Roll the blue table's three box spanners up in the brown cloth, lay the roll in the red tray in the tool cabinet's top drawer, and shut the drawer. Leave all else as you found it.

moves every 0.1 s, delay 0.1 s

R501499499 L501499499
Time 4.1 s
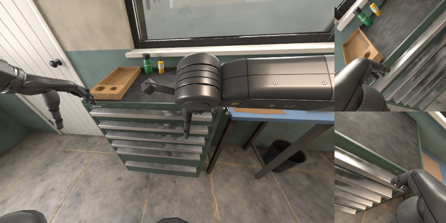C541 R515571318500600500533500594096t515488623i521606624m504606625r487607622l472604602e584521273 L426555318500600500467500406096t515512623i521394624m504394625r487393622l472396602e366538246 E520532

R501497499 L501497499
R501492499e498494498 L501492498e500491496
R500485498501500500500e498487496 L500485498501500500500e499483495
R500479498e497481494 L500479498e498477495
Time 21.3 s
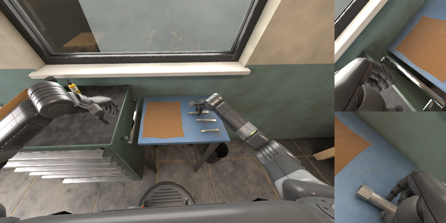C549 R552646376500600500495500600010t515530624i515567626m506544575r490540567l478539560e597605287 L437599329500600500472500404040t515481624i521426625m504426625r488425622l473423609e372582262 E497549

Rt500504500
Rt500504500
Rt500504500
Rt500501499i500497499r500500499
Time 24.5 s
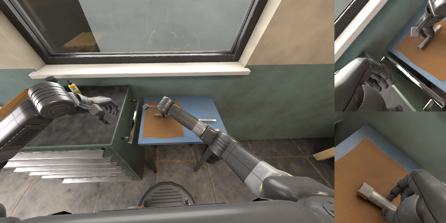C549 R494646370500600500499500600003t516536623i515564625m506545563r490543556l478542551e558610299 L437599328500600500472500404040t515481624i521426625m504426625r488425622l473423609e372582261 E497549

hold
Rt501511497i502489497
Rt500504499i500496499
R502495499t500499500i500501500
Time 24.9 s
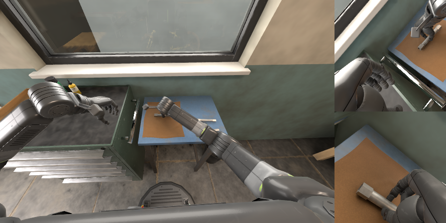C549 R494646370500600500499500600004t515536624i515564625m506545563r490543556l478542551e558610299 L437599328500600500472500404040t515481624i521426625m504426625r488425622l473423609e372582261 E497549

R502485499i500501500
R505475499t500498500i500502500
R521476496500501500500t500490500i500507500m500500502r500498502l500499501
R538482494t500484500i500512500m500500504r500498506l501498505
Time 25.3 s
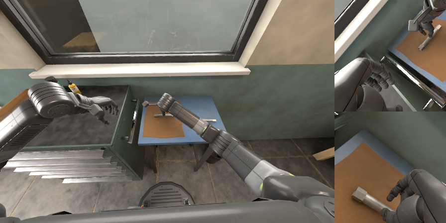C549 R495639369500600501499499600006t515534624i515566625m506545563r490542556l478542551e559608300 L437599328500600500472500404040t515481624i521426625m504426625r488425622l473423609e372582261 E497549

R550491492t500483501i500513501m500498508r500499505l500498504e542502492
R553497492m500498508r500500503l501498505e544501488
R553501492499501500500i500502500m500500506r500500502l501499504e543501484
R552500492t500498500r500500502l501500504e541499482
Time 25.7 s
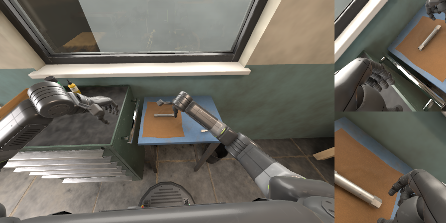C549 R518636366500600500501500600030t515516625i515579626m506543573r490541562l479539557e579609295 L437599328500600500471500404040t515481624i521426625m504426625r488425622l473423609e372582261 E497549

R551500492500501500500r500500502l500500502e541497481
R552500492m500500501r500500502l500500501
R552501492r500500502l500500501
R553501492r500500502
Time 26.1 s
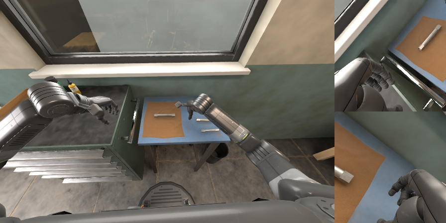C549 R537636363500600501502499600030t515515625i515578625m506544574r490541564l478539559e592608288 L437599328500600500472500404040t515481624i521426625m504426625r488425622l473423609e372582261 E497549

R552500492499501500500
R550500492
R541500494500501500500
R530500496
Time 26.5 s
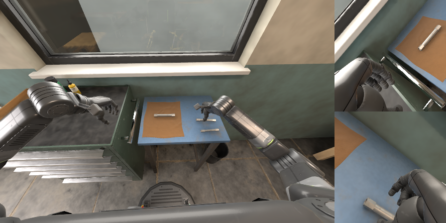C549 R558637360500600500503500600030t515515625i515578625m506544574r490541565l478539560e607603278 L437599329500600500472500404040t515481624i521426625m504426625r488425622l473423609e371582261 E497549

R516499497
hold
hold
hold
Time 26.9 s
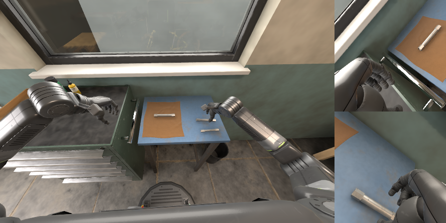C549 R564637359500600500503500600030t515515625i515578625m506544574r490541566l478539560e612601274 L437599329500600500472500404040t515481624i521426625m504426625r488425622l473423609e371582262 E497549

hold
R496507501500501500500t500503500i500497500
R492515501t500505500i500495500
R493519501500501500500t500505500
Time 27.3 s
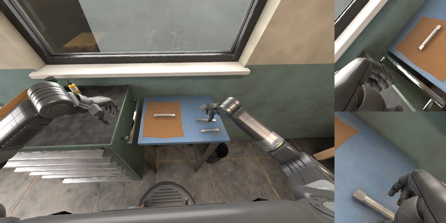C549 R562639360500600500504500600028t515517625i515577625m506544574r490541566l478539560e611602274 L437599329500600500472500404040t515481624i521426625m504426625r488425622l473423609e371582262 E497549

R496518500t500505500i500495500
R499514500t500504500i500495500
R500509499t500504500i500495500
R500504499t500505500i500495500
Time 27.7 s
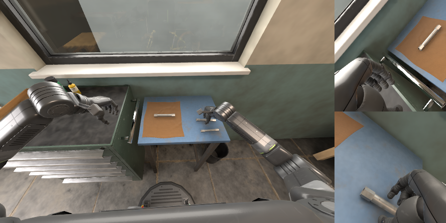C549 R561646360500600500505500600019t515522625i515570625m506544574r490541566l478539560e609605273 L437599328500600500472500404040t515481624i521426625m504426625r488425622l473423609e372582261 E497549

Rt500505500i500495500
Rt500505500i500495500
Rt500505500i500495500
Rt499505500i500495500
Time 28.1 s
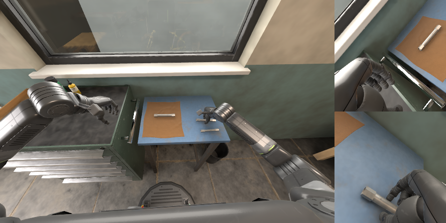C549 R561647360500600500504500600011t516528625i516565626m506544574r490541566l478539560e608605273 L437599329500600500472500404040t515481624i521426625m504426625r488425622l473423609e372582262 E497549

Rt499505500i500494500
Rt499505500i500494500
Rt500505500i500499500
Rt501505498i501494498
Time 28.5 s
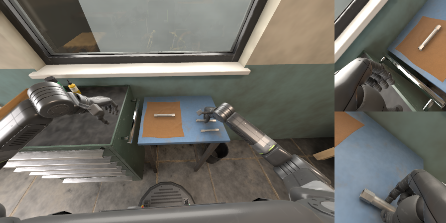C549 R561646360500600500504500600004t515533625i515561626m506544574r490541566l478539560e609605273 L437599329500600500472500404040t515481624i521426625m504426625r488425622l473423609e372582262 E497549

Rt501511496i502488496m500500497r500500498l501500498
R501499500t502516494i503482493r500500497
R500492500t502517494i503482493m500500497r500500497l501500497
R498484500t502518494m500500497r500500497e503493506
R487475498m500500497r500500497l501500497
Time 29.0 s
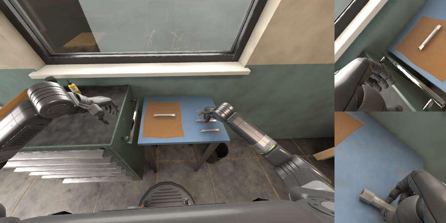C549 R561646360500600500504500600002t515534624i516559625m506544571r490540563l479539558e609605273 L437599328500600500472500404040t515481624i521426625m504426625r488425622l473423609e372582261 E497549

R473472496m500500497r500500497
R459480494m500500497r500500497l500500498
R451492494m500500497r500501497l500500498
R447498493
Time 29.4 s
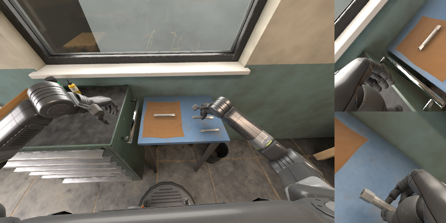C549 R548636358500600500505500600002t515534624i516559625m507544567r490540559l479539554e601607281 L437599329500600500472500404040t515481624i521426625m504426625r488425622l473423609e371582262 E497549

R447499493m500500497l500501498
R448499493
R448499493m500501497r499501499
R448498493500499500500e460505517
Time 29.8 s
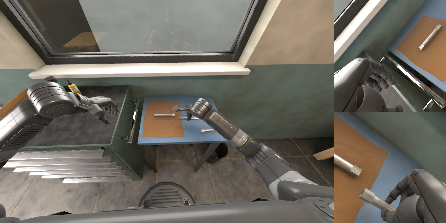C549 R526636356500600500505500600002t515534624i516559625m507544564r490541557l479540552e585612288 L437599328500600500472500404040t515481624i521426625m504426625r488425622l473423609e372582261 E497549

R448499493r500501499l500501499e460503516
R449499493e458503513
R451502493e458503510
R461510494e467503504
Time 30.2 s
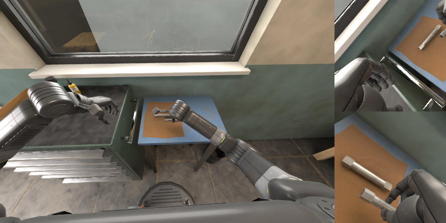C549 R506636353500600500504500600002t515534624i516559625m507545563r490542556l478541551e572613293 L437599328500600500472500404040t515481624i521426625m504426625r488425622l473423609e372582261 E497549

R474520495
R488522497
R497519498
R501510499
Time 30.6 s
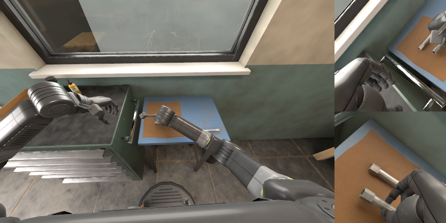C549 R494644352500600500504500600002t515534624i516559625m507545563r490542556l478541551e562616292 L437599328500600500472500404040t515481624i521426625m504426625r488425622l473423609e372582262 E497549

hold
R501499500
hold
hold
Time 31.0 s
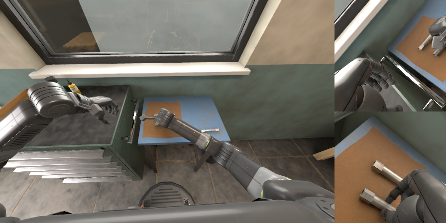C549 R494646352500600500504500600002t515534624i516559625m507545563r490542556l478541551e562616292 L437599328500600500472500404040t515481624i521426625m504426625r488425622l473423609e372582262 E497549

hold
hold
R502498499
hold
hold
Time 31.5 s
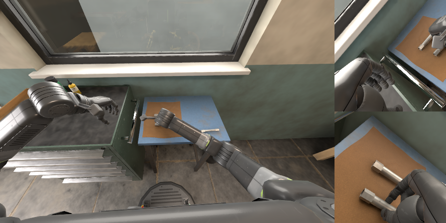C549 R494646352500600500504500600002t515534624i516559625m507545563r490542556l478541551e562616292 L437599328500600500472500404040t515481624i521426625m504426625r488425622l473423609e372582262 E497549

hold
R501499500t501509497i502491497
R501496500t501500500i500499500
R501485499t500499500i500501500
R505474499t500499500i500502500
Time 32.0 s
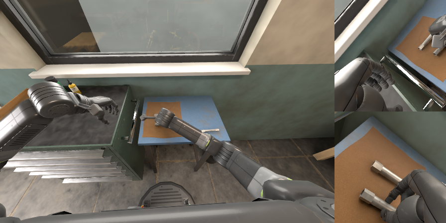C549 R494644352500600500504500600003t515534624i516558625m507545562r490542556l478541551e562615292 L437599328500600500472500404040t515481624i521426625m504426625r488425622l473423609e372582262 E497549

R521475496500499500500t500495500i499506500m500499503r500499502l500499501
R539483494500498499500t500490500i499511500m500499504r500499504l500499503e535496497
R551491492500498499500t500486500i499514500m500499508l501498504e546497490
R554496491500498500500t500488500i500512500m500500505r500499506l501499505e549497484
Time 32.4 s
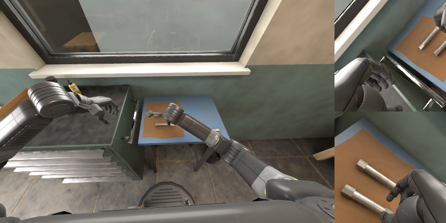C549 R508636350501600500502500600018t515524624i515570626m507544567r490541560l478540554e575614291 L437599328500600500472500404040t515481624i521426625m504426625r488425622l473423609e372582262 E497549

R553500491499497500500m500501504
R553500491499497500500m500500504r500499505l500500503
R552500491500498500500r500500502
R553500491500498500500r500500502l500500502
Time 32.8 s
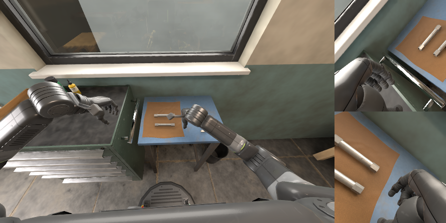C549 R527636347500600500498500600028t515517624i515577625m507544573r490540565l479539558e590612284 L437599328500600500472500404040t515481624i521426625m504426625r488425622l473423609e372582261 E497549

R553500491500498500500
R553500492500497500500e547475471
R554500492
R551499492500498500500
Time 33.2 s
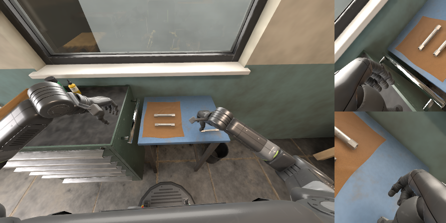C549 R549636343501600500495500600028t515517624i515577625m507544574r490540566l479539559e609605272 L437599329500600500472500404040t515481624i521426625m504426625r488425622l473423609e372582261 E497549

R541499493500498500500
R529499495
R516499498
hold
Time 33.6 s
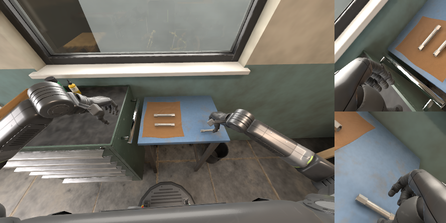C549 R565636341500600500493500600028t515517624i515577625m507544574r490540566l479539559e623592261 L437599329500600500472500404040t515481624i521426625m504426625r488425622l473423609e371582262 E497549

hold
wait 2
L500499500
R499501500
hold
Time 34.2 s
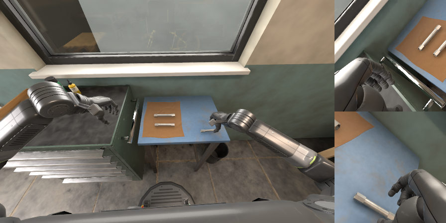C549 R565636341501600500493500600028t515517624i515577625m507544574r490540566l479539559e623593261 L437599329500600500472500404040t515481624i521426625m504426625r488425622l473423609e371582262 E497549

hold
hold
R496507499500499500500t500505500i500495500
R493515498499499501500
